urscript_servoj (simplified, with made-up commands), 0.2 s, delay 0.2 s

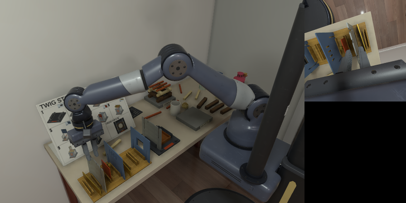R joints -57 64 39 10 81 55, 368 539 151, -18 2 -98, 0 100 2, 20. Torso joints 540. Base. Camera -210 749 748, 63 -56 -54, -66 -75 -1
servoj([-0.9916, 1.1241, 0.6824, 0.1664, 1.4164, 0.9538])
rq_move(210)
set_torso([0.540])
set_base([0.000, 0.000, 0.0000])

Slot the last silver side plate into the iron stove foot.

servoj([-0.9996, 1.1477, 0.7206, 0.1663, 1.3526, 0.9531])
